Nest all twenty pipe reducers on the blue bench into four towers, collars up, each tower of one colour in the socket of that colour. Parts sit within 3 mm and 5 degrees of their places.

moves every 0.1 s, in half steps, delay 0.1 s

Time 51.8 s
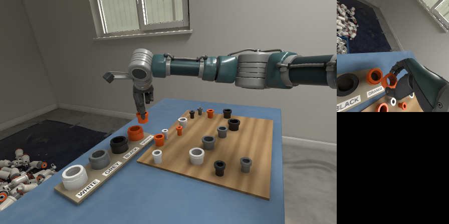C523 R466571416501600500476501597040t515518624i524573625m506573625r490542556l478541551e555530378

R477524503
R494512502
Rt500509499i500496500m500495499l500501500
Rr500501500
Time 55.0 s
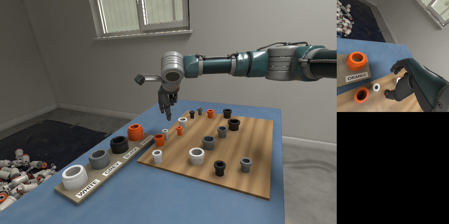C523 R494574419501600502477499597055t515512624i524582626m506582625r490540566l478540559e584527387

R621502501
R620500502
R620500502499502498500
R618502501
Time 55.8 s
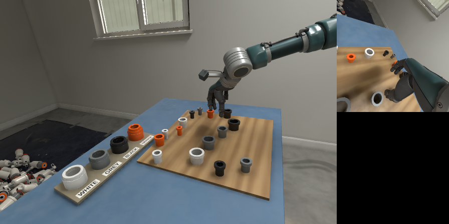C523 R543576421500600501478499598055t515512624i524582626m506582625r490540566l479539560e628504379

R564532502
R534530499
R513516498500502500500
hold
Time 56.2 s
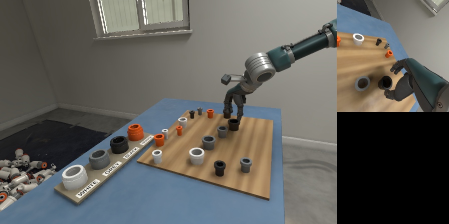C523 R558582421500600500478500598055t515512624i524582626m506582625r490540566l479539560e636497373

R499498498
hold
R499506498
R499520498
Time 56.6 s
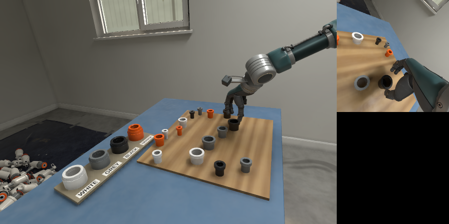C523 R558582421500600501479499598055t515512624i524582626m506582625r490540566l479539560e636497374

R499528498
R499530498
R499524498t500506500i500494500m500495500
R499514498t500511500i500489500m500489500
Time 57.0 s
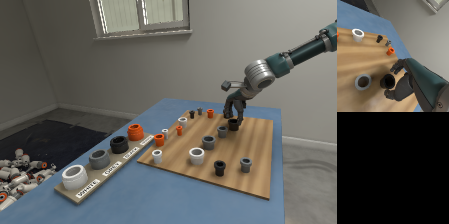C523 R558587422500600500479500598055t515512624i524582626m506582625r490540566l479539560e634499375

Rt500512500i500488500m500488500
Rt501500500i500499500m500499500
Rt501505499i499499499m500500499r500501499l500500499
Rt501511498i499497499m500498499r500500497l500500497
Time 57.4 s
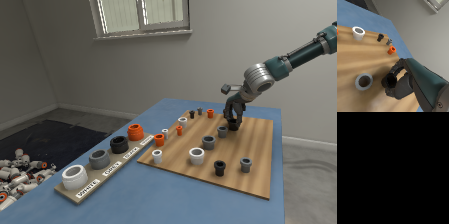C523 R558589422500600501479499598042t514517625i524574626m506574626r490540566l479539560e634499376

Rt501513498i499495499m500495499l501500497
Ri499494499m500495499r500500497
Rt501512498i499492499m500492498r500500497l501501497
Rr500500497
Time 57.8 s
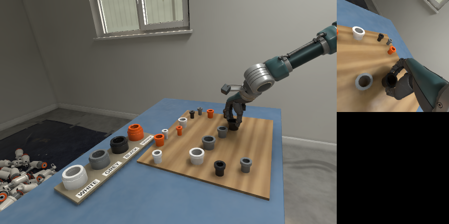C523 R558589422500600501479499598040t515520624i524575625m506575625r490540563l479539557e634499376

R499498498t500512498r500500497
Rt500513498r500500497l500500498
hold
Rr500501497l500500498
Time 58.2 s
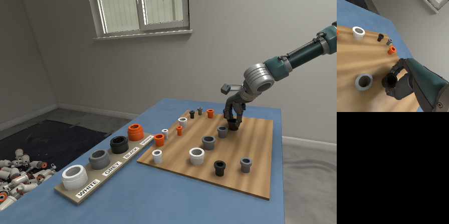C523 R558589422500600500479500598040t515519624i524574625m506574625r490540560l479540554e634499376

R500496497
R500476497
R498450497r499501499l500501499
R482426493
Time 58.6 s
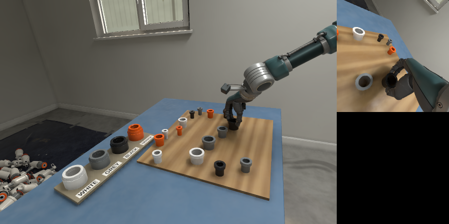C523 R558588422500600500479500598040t514519624i524574625m506574625r491541557l479540552e634499375

R462420489
R430438483r500502499l500501499
R401464479499498498500
R386484476
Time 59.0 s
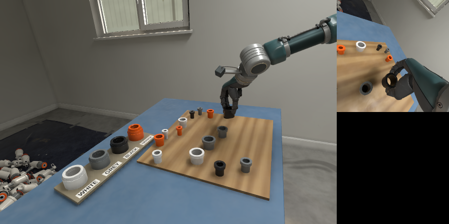C523 R550573420500600501479499598040t514519624i524574625m506574625r490542556l478541551e633499375

R385490474
R387492473
R387494473
R388494475
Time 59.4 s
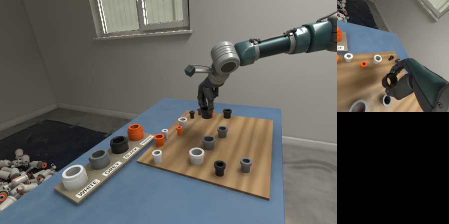C523 R527570415501600500478500598040t514519624i524574625m506574625r490543556l478542551e616511385

R388494475
R388494475e390554503
R387494473501498502500e388542495
R388494475e388530487
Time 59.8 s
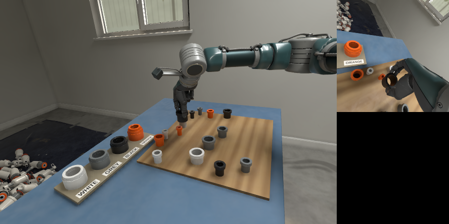C523 R503570410501600500479501598040t514519624i524574625m506574625r490543556l478542551e593525388

R389494473e386528479
R389492473e387524470
R389494473e385518461
R388496475e389508453
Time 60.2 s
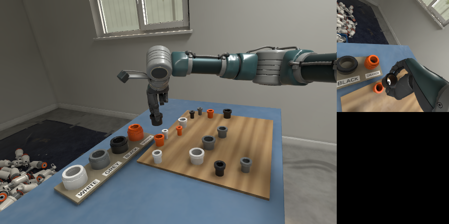C523 R479569405501600500478501597040t514519624i524574625m506574625r490543556l478542551e569530383

R388498475e388500445
R392506474e392498437
R402516477e401494432
R432530484e435500447
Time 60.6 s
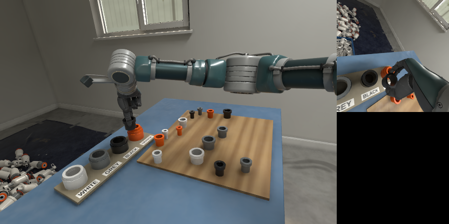C523 R456569400501600500478501597040t514519624i524574625m506574625r490543556l478542551e545531372

R467536493e466508468
R492528499e489512486
Re495506494
R502500499501498502500
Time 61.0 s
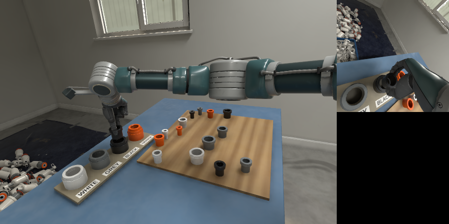C523 R446575398501600500478500597040t514519624i524574625m506574625r490543556l478542551e536531364

hold
R503498498
hold
hold
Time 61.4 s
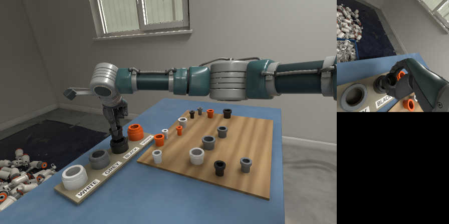C523 R446576398500600500477500597040t514519624i524574625m506574625r490543556l478542551e536532365

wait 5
R505504496
R505510494
R504516495
R502518496
